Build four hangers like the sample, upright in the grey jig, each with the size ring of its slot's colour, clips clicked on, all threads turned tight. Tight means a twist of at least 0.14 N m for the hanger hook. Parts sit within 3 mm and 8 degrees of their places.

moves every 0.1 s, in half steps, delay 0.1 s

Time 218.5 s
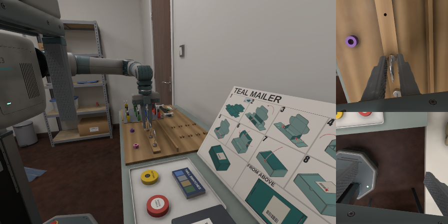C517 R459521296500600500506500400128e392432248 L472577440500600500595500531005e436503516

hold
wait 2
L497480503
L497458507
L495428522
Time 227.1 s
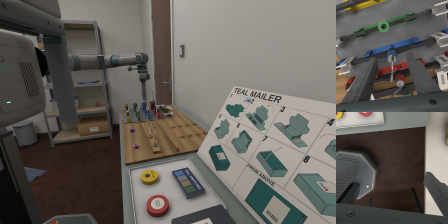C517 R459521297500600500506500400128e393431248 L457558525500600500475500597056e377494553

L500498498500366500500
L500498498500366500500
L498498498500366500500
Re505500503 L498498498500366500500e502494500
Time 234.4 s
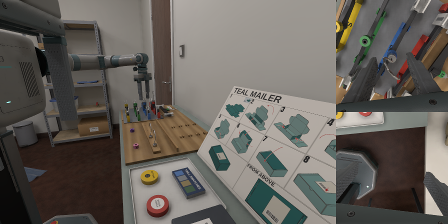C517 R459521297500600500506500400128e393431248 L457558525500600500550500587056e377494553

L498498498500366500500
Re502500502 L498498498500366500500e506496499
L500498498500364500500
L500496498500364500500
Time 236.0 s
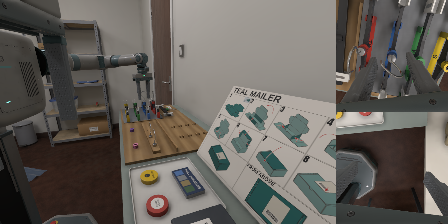C517 R459521297500600500506500400128e393431248 L457558525500600500422500437056e377494553

L500498498500498500460
L500498498500500500460
L498498498500500500460
L498498498500500500484
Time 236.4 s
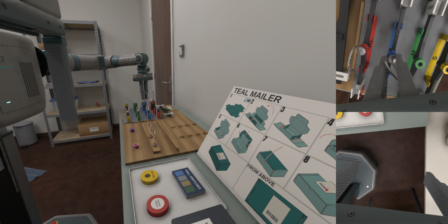C517 R459521297500600500506500400128e393431248 L457558525500600500423500436004e377494553

hold
hold
hold
hold
L498498498500544500500
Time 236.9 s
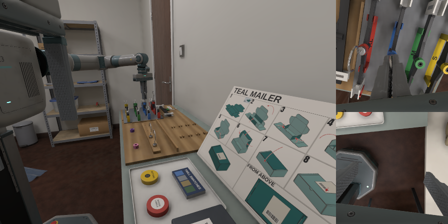C517 R459521297500600500506500400128e393431248 L457558525500600500423500436003e377494553

L498498498500586500500
Re505500503 L498498498500622500500e502494500
L498498500500632500500
L498498500500634500500
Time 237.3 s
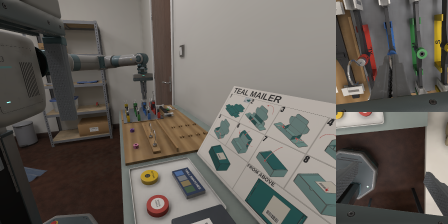C517 R459521297500600500506500400128e393431248 L457558525500600500402500478003e377494553

L498498500500634500500
L498498498500634500500
L498498498500634498500
L500498498500636498500
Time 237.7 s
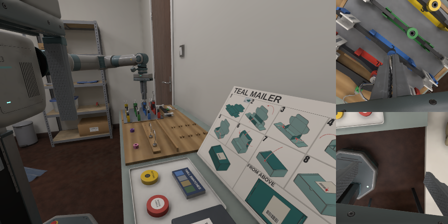C517 R459521297500600500506500400128e393431249 L457558525499600500415500552003e377494553

L500498500500636498500
L500498500500636500500e504496501
L500498498500634498500
L500498498500634498500
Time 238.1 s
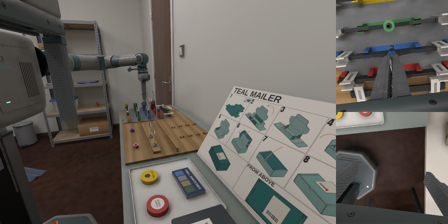C517 R459521297500600500506500400128e393431249 L457558525499600500477500597003e377495553

L500498498500634498500
L500498498500636498500
L500498498500636498500
L500498498500636498500
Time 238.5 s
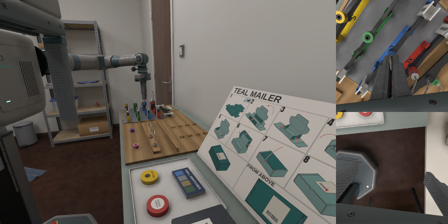C517 R459521297500600500506500400128e393430248 L457558525500600500551500586003e377494553

Re502500502 L499498496500634498500e502496500
L499498496500634500500
L499498496500634500500
L499498496500636500500
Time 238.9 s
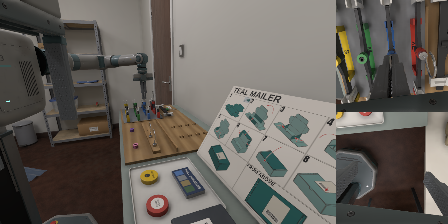C517 R459521297500600500506500400128e393430248 L457558526500600500597500525003e377494553

L499498496500636500500
L497498497500636500500
L497498497500634500500
Re502500502 L497498497500634500500e502496500
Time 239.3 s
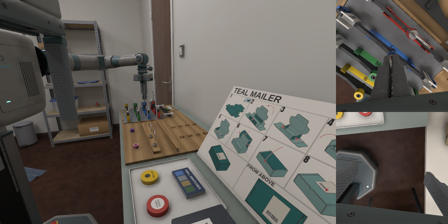C517 R459521297500600500506500400128e393430249 L457558525500600500587500450003e377494553

L497498497500634500500
L497498497500636500500
L497498497500632500500
L498498498500608500500
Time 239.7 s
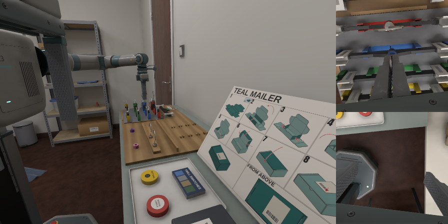C517 R459521297500600500506500400128e393430249 L457559525500600500527500404003e377494553

L498498498500578500540
L498498498500544500540
L498498498500520500538
hold
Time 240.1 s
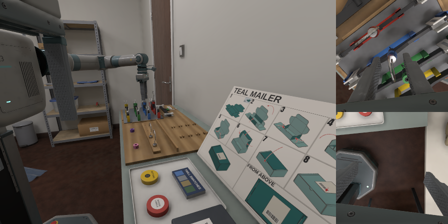C517 R459521297500600500506500400128e393430249 L457559525500600500483500401056e377494553

L498498498500494500500
L498498498500456500500
L498498500500414500500
Re502500502 L498498500500382500500e504494499
